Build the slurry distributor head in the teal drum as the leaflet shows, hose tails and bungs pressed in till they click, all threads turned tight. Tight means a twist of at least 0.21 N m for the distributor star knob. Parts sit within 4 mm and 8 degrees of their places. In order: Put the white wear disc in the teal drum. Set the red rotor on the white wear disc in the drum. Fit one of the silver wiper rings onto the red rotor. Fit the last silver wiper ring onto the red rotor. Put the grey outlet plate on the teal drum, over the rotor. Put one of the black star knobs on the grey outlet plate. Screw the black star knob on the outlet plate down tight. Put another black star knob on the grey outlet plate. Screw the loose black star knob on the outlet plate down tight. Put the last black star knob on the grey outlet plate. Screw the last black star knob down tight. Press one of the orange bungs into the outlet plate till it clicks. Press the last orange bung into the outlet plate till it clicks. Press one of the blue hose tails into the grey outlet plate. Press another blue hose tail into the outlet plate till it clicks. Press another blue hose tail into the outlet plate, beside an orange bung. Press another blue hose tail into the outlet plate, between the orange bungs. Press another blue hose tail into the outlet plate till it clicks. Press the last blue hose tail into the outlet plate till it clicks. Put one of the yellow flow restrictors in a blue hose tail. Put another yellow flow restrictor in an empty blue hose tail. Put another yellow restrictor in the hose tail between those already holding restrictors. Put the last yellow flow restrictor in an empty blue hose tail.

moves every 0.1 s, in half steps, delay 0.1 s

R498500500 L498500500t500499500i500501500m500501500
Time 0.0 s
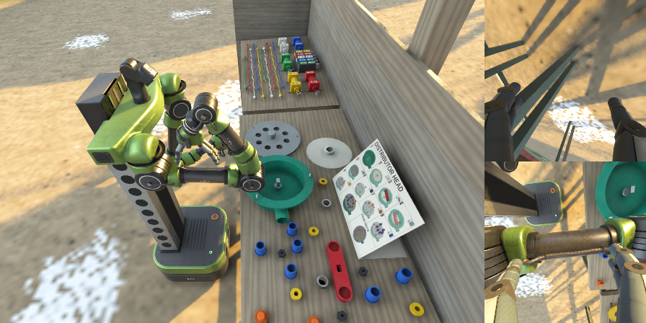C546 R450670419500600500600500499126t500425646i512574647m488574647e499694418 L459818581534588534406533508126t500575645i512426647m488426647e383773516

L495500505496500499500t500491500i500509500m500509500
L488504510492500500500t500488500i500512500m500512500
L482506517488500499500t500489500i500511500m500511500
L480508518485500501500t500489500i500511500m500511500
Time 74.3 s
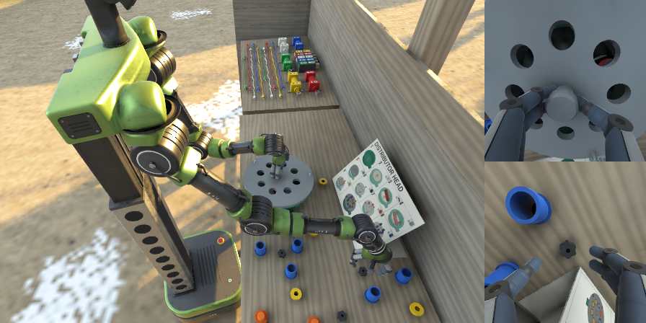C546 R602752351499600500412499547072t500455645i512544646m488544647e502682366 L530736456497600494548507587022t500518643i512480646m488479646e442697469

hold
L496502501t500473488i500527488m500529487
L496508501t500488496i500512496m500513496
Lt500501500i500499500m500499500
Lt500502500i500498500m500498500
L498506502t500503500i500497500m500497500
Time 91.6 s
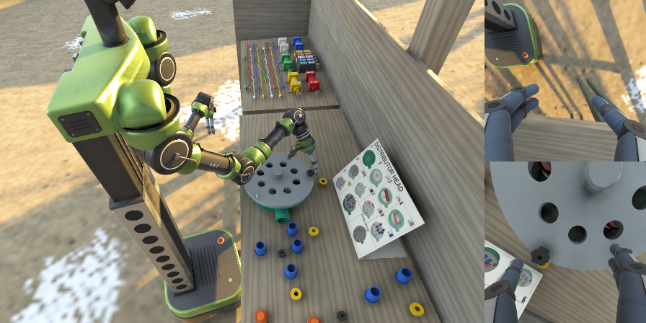C546 R558729463500600498432502573126t500426646i512574647m488574647e487679415 L441740555500600500495500600079t500549645i512453647m488452647e407699460

R499552494
R498544498
R498524498
hold
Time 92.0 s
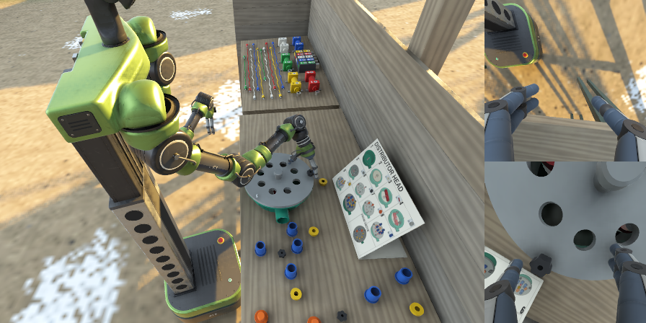C546 R559736462500600497432502573126t500425645i512574647m488574647e486680414 L441740555500600499495500600079t500549645i512453647m488452647e407699460

hold
R498500498
hold
hold
R498498502502500500500
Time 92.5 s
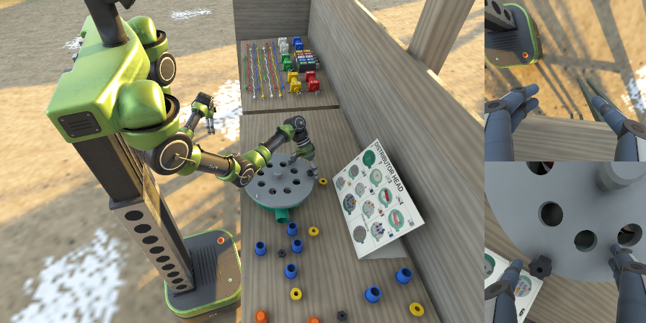C546 R559736462500600497432502573126t500425645i512574647m488574647e486680414 L441740555500600500495500600079t500549645i512453647m488452647e407699460

R496496507504500501500
R495494513506500501500
R492494517
R477494511
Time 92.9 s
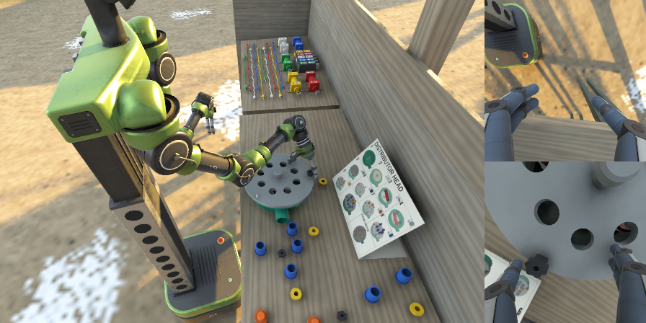C546 R558736464500600500432500573126t500425645i512574647m488574647e486680414 L441740555500600500495500600079t500549645i512453647m488452647e407699460

R454496504
R443498510
R442500524
R460500544t500506503
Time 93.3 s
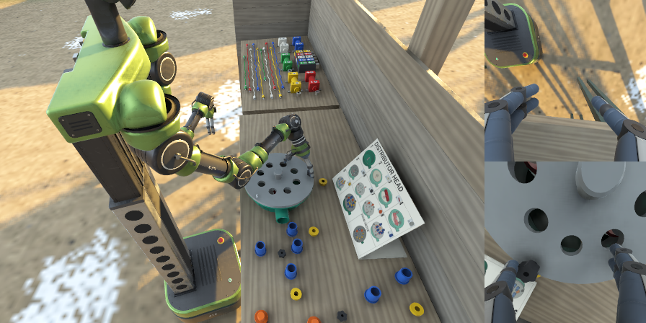C546 R551736465500600500432500573126t500419642i512574647m488574647e482682413 L442739555500600500495500600079t500549645i512453647m488452647e408699460

R485500560t500509504
R520498560t500510505
R549498546
R569498521t500508504
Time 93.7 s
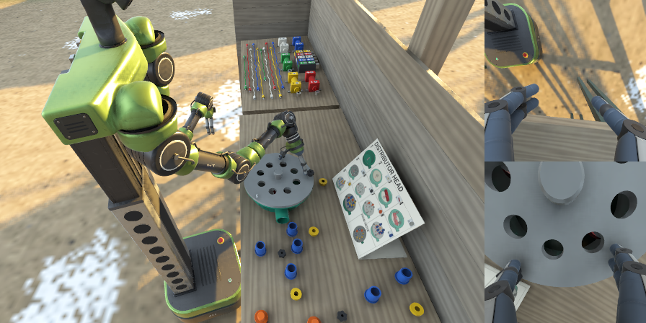C546 R550735473500600499435501576126t500430648i512574647m488574647e485677420 L440739554500600500495500600079t500549645i512453647m488452647e407699460

R565504481
R537502451t500496499
R504498433t500493497
R468498438t500491496
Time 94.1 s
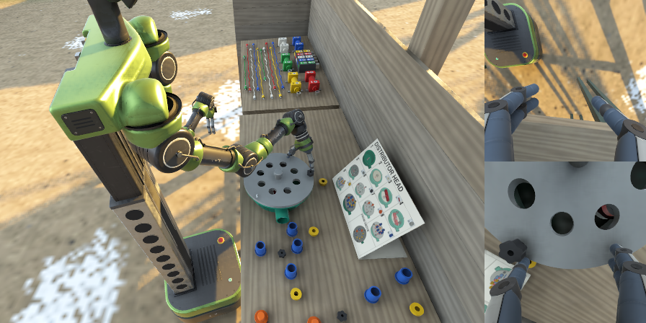C546 R559736472500600500431500573122t500434650i512574647m488574647e489675420 L442740556499600499495501600079t500549645i512453647m488452647e407699460

R439500450t500489495
R425502478t500494497
R435500519
R467502548t500506503
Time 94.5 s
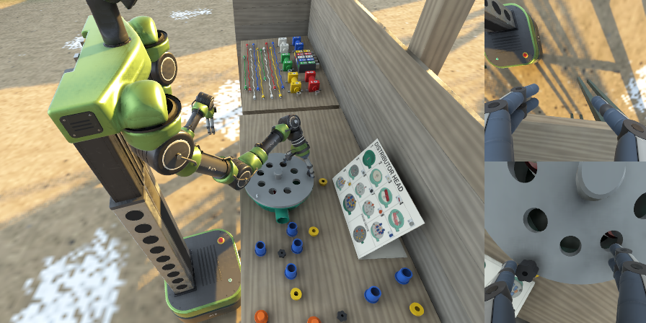C546 R551736465500600500431500572126t500418642i512574647m488574647e483683413 L441739554500600500495500600079t500549645i512453647m488452647e408699459

R499504561t500508504
R531502554t500509504
R559498537502496498500t500510504
R575498514t500510504
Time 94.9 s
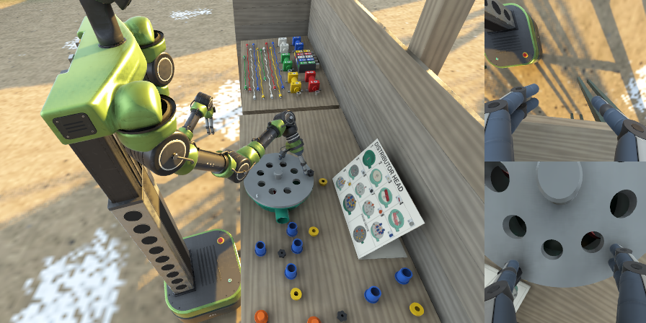C546 R549735472500600498436501577126t500430647i512574647m488574647e485676420 L440739554500600500495500600079t500549645i512453647m488452647e407699460

R570506478
R535506442t500494498
R500502422t500489497
R479498426t500488496
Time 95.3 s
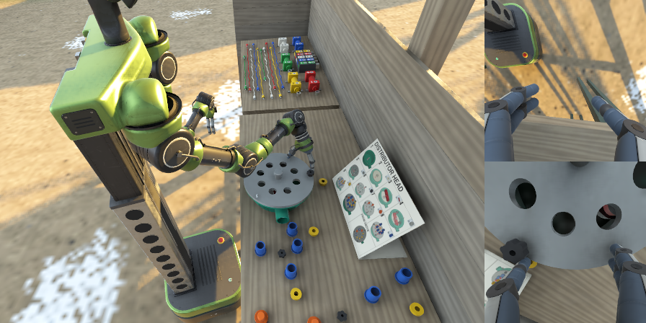C546 R559736470501600501431500572122t500435649i512574647m488574647e488677418 L442740556499600499495501600079t500549645i512453647m488452647e407699460

Rt500488495
Rt500497498
Rt500499500
R502502500t500502501
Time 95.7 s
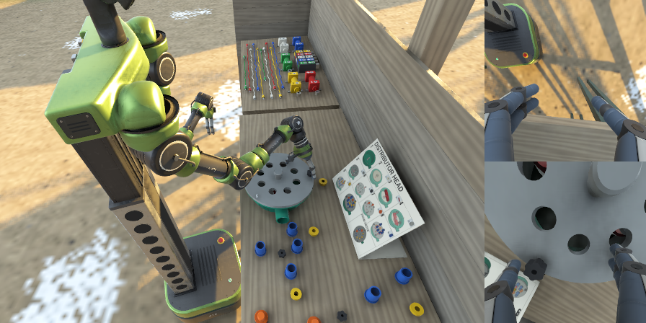C546 R555736462500600500431500573126t500422644i512574647m488574647e484682413 L441739554500600500495500600079t500549645i512453647m488452647e407699460

hold
hold
R494498499
R489500502
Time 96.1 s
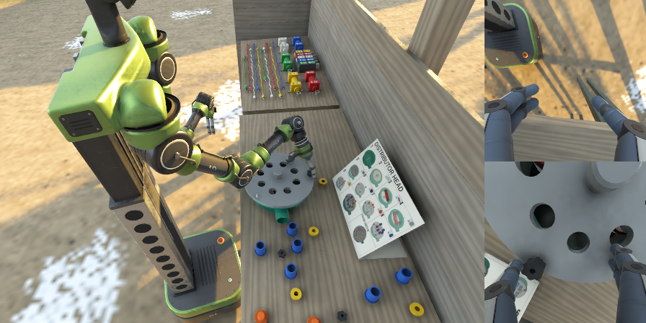C546 R556736463500600500432500573126t500425645i512574647m488574647e485681413 L442740555500600499495501600079t500549645i512453647m488452647e407699460

R487500505
R488502510
R488502510
R486502509
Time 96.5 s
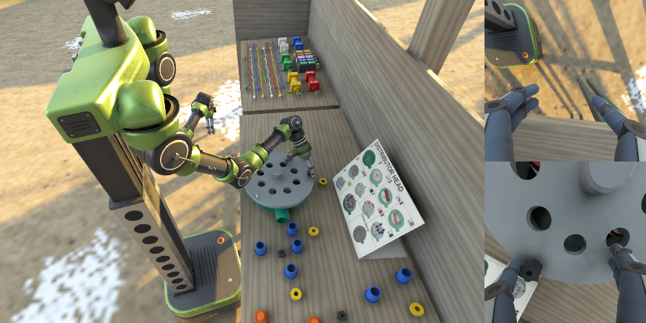C546 R555737464500600500432500573126t500422644i512574647m488574647e484681413 L441739555500600500495500600079t500549645i512453647m488452647e407699460

R484500507t500505503
R480500506t500507504
R480498508t500509504
R481500510t500511505
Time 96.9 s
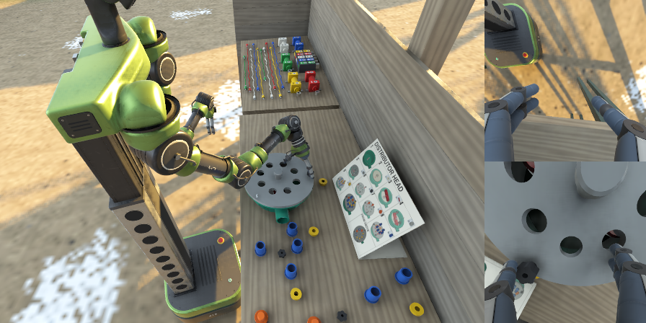C546 R552737465500600499432501574126t500419643i512574647m488574647e483682413 L442739555500600500495500600079t500549645i512453647m488452647e407699460

R483500513t500512505
R486500515t500513505
R488500518t500513505
R491500521t500512504
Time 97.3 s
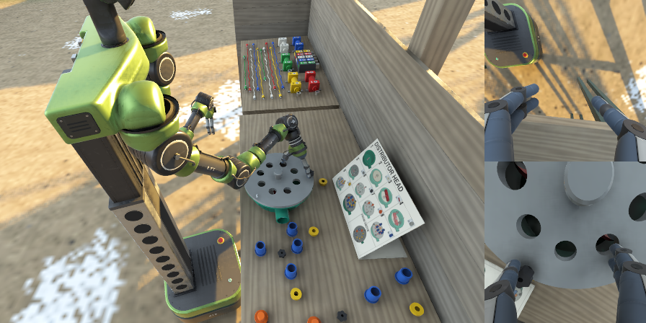C546 R550737465500600499433501574126t500424645i512574647m488574647e482682414 L441739555500600500495500600079t500549645i512453647m488452647e407699460

R495500522
R496500520t500504501
R500498520t500502501
R502498519t500499500
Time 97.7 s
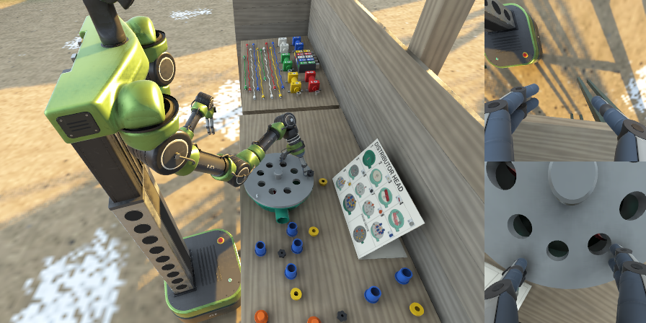C546 R548737469500600499433501574124t500432648i512574647m488574647e482681416 L441740555500600500495500600079t500549645i512453647m488452647e407699460

R505498515t500497499
R505500513t500495498
R506498511t500493498
R508498512t500493498
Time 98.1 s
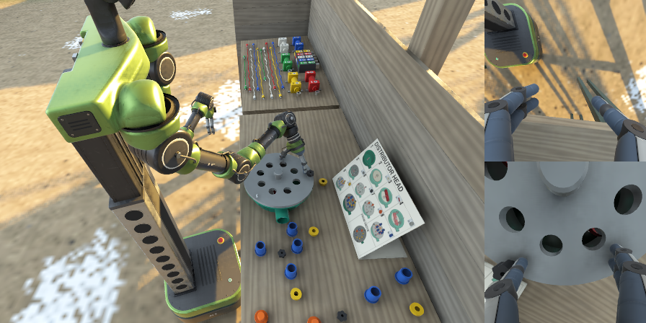C546 R549737472500600499432500574125t500431648i512574647m488574647e483680418 L441740555500600500495500600079t500549645i512453647m488452647e407699460

R510496510t500492497
R512496509t500492497
R513496507t500492497
R513498505t500492496
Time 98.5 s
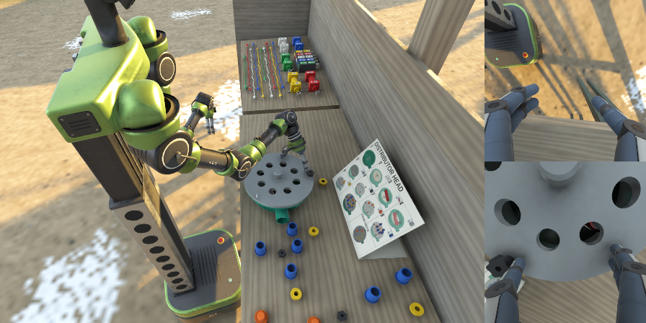C546 R550737474500600500432500573126t500428647i512574647m488574647e485677420 L441740555500600500495500600079t500549645i512453647m488452647e407699460

R516498501t500492496
R516498499t500492496
R519498498t500491496
R519498496t500490495
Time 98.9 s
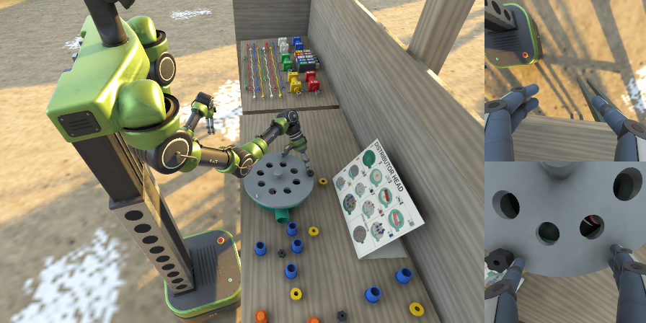C546 R553737475500600500432500573126t500428647i512574647m488574647e486675421 L441740555500600500495500600079t500549645i512453647m488452647e407699460

R518498492
R517498489t500490495
R513498486t500490496
R511498486
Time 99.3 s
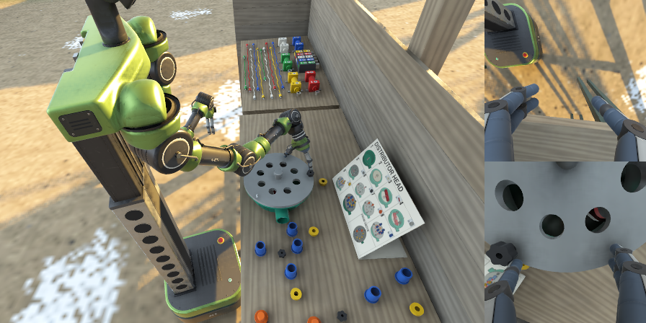C546 R555737475500600500431500573126t500424645i512574647m488574647e488674421 L441740555500600499495500600079t500549645i512453647m488452647e407699460

R512498484t500494497
R512498484
R510498484t500498499
R508498483t500499500
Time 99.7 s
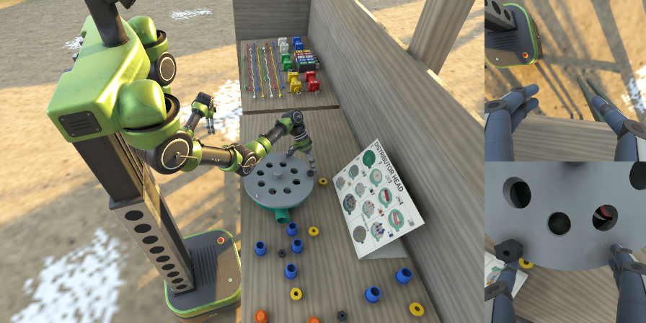C546 R558737473500600500431500572126t500419643i512574647m488574647e489674421 L441740555500600500495500600079t500549645i512453647m488452647e407699460

R506498481t500502501
R504498482t500504502
R502498482t500505502
R498500481t500504502
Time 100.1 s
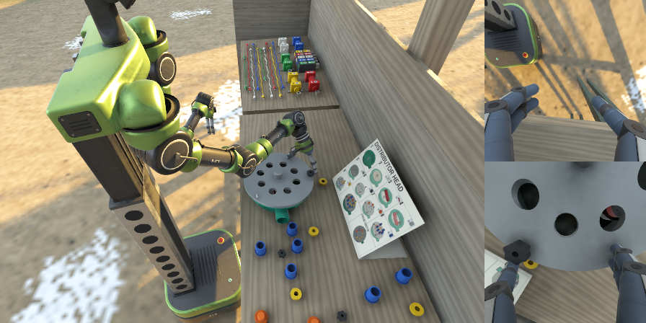C546 R559737471500600500431500573126t500422644i512574647m488574647e489675420 L441740555500600500495500600079t500549645i512453647m488452647e407699460

R496500481t500504502
R494500480t500503501
R492500480
R488500481t500504501
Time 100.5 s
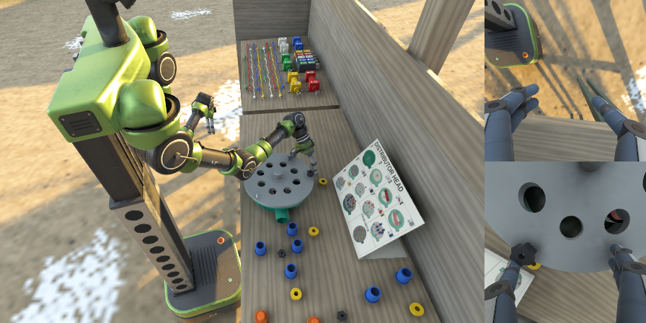C546 R559737469500600500431500572126t500423645i512574647m488574647e488676418 L441740555500600500495500600079t500549645i512453647m488452647e407699460

R485500483
R485500484
R485500486t500506503
R482500488
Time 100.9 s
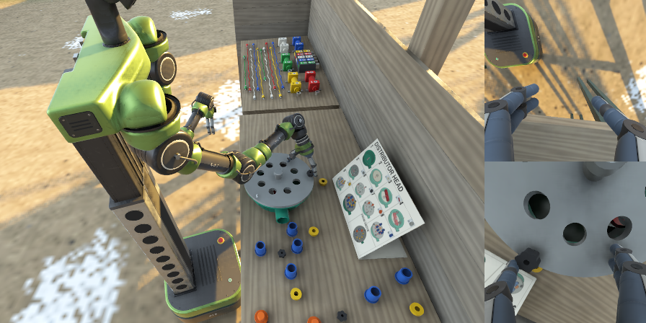C546 R558737466500600500431500572126t500422644i512574647m488574647e487678416 L442740555500600500495500600079t500549645i512453647m488452647e407699460

R480500489t500507504
R481500492t500508504
Rt500509504
Rt500510504
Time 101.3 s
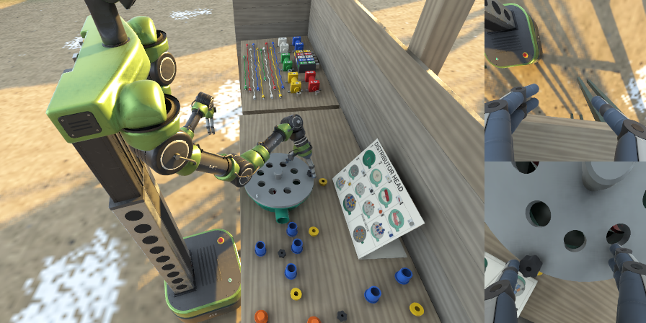C546 R556736465500600500432501573126t500422644i512574647m488574647e485681414 L441739555500600500495500600079t500549645i512453647m488452647e407699460

Rt500511504
Rt500511504
Rt500511504
hold
